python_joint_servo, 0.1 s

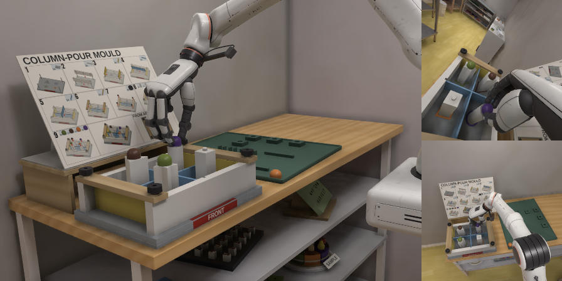R joints -6 32 84 23 68 -110, 675 197 160, 0 1 -100, 24 97 1, 19, tips 21 45 177, 34 86 178, 8 85 178, -14 61 79, -31 59 72. Torso joints 572. Base. Camera -125 1073 426, 60 -77 -23, -79 -61 -4
arm.servo_j([-0.099, 0.554, 1.464, 0.409, 1.195, -1.923])
arm.gripper.move(0.019)
arm.move_thumb(0.021, 0.045, 0.177)
arm.move_index(0.034, 0.086, 0.178)
arm.move_middle(0.008, 0.085, 0.178)
arm.move_ring(-0.014, 0.061, 0.079)
arm.move_little(-0.031, 0.059, 0.072)
torso.move(0.572)
base.move(0.000, 0.000, 0.000)

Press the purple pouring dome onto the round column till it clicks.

arm.servo_j([-0.100, 0.568, 1.469, 0.418, 1.180, -1.929])
arm.gripper.move(0.004)
arm.move_thumb(0.026, 0.082, 0.163)
arm.move_index(0.030, 0.065, 0.170)
arm.move_middle(0.008, 0.070, 0.171)
arm.move_ring(-0.015, 0.061, 0.079)
arm.move_little(-0.030, 0.059, 0.073)
